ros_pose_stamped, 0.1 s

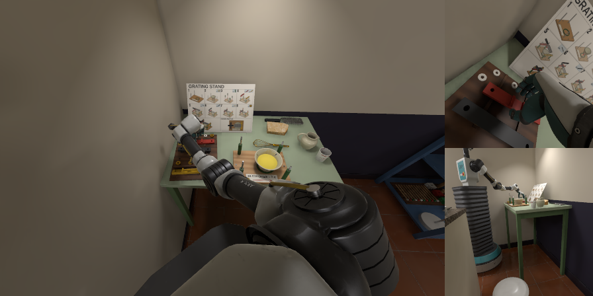R 657 -287 916, -2 0 -100, 85 -53 -1, 41, tips 15 19 124, 21 75 125, 4 74 125, -12 76 122, -28 78 109. Base. Head -36 49. Camera 56 -49 1548, 53 -38 -75, -59 -81 0
pose: {position: {x: 0.6574, y: -0.2874, z: 0.9158}, orientation: {x: -0.876, y: -0.483, z: 0.007, w: 0.005}}
gripper: {position: 0.0411}
thumb: {thumb_x: 0.0152, thumb_y: 0.0187, thumb_z: 0.1244}
index: {index_x: 0.0210, index_y: 0.0750, index_z: 0.1251}
middle: {middle_x: 0.0041, middle_y: 0.0745, middle_z: 0.1248}
ring: {ring_x: -0.0124, ring_y: 0.0758, ring_z: 0.1218}
little: {little_x: -0.0278, little_y: 0.0778, little_z: 0.1094}
base: {forward: 0.0000, left: 0.0000, turn_left: 0.000}
head: {pan: -0.626, tilt: 0.851}

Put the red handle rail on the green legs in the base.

pose: {position: {x: 0.6578, y: -0.2878, z: 0.8978}, orientation: {x: -0.876, y: -0.483, z: 0.006, w: 0.004}}
gripper: {position: 0.0412}
thumb: {thumb_x: 0.0153, thumb_y: 0.0184, thumb_z: 0.1244}
index: {index_x: 0.0209, index_y: 0.0751, index_z: 0.1250}
middle: {middle_x: 0.0041, middle_y: 0.0737, middle_z: 0.1251}
ring: {ring_x: -0.0124, ring_y: 0.0760, ring_z: 0.1217}
little: {little_x: -0.0277, little_y: 0.0777, little_z: 0.1094}
base: {forward: 0.0001, left: 0.0001, turn_left: 0.000}
